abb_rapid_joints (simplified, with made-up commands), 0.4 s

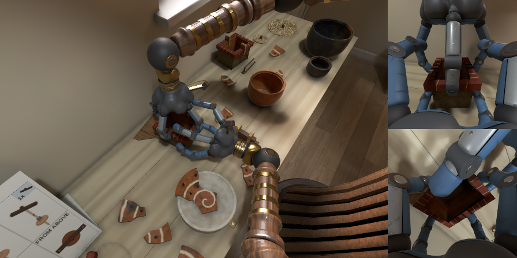R joints 25 70 -91 79 73 -87 -23, 738 -71 103, -6 1 -100, 22 98 0, 110, tips 0 -63 179, 78 3 178, -1 67 179, -79 3 179. L joints 29 53 -126 99 -51 -79 -113, 694 -59 117, 97 -22 0, -16 -69 70, 145, tips 0 82 179, 81 0 179, 0 -83 178, -83 0 179. Torso joints 411. Base. Camera 546 334 720, 17 -53 -83, -96 -29 -2
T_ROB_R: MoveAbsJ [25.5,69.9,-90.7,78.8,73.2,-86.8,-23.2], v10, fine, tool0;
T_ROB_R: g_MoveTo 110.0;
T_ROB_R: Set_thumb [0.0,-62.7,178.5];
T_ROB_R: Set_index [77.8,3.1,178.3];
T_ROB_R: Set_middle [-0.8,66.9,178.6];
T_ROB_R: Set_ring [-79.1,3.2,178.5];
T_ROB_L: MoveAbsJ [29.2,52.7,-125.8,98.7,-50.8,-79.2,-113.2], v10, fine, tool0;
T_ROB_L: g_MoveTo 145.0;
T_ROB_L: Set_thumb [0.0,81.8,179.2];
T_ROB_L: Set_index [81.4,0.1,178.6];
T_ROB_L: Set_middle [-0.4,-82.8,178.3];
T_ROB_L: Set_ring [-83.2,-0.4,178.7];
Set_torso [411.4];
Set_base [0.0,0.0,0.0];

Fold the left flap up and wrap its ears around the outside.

T_ROB_R: MoveAbsJ [26.5,70.4,-92.6,81.7,71.1,-84.8,-20.7], v30, fine, tool0;
T_ROB_R: g_MoveTo 94.6;
T_ROB_R: Set_thumb [0.0,-46.9,175.6];
T_ROB_R: Set_index [32.6,12.4,169.2];
T_ROB_R: Set_middle [0.2,19.9,163.6];
T_ROB_R: Set_ring [-32.1,12.2,169.5];
T_ROB_L: MoveAbsJ [29.3,52.7,-125.7,98.9,-50.7,-79.3,-113.3], v10, fine, tool0;
T_ROB_L: g_MoveTo 142.6;
T_ROB_L: Set_thumb [0.0,82.0,179.2];
T_ROB_L: Set_index [81.8,0.1,178.6];
T_ROB_L: Set_middle [-2.4,-79.8,178.3];
T_ROB_L: Set_ring [-78.9,-1.4,178.7];
Set_torso [410.4];
Set_base [0.0,-0.1,0.0];
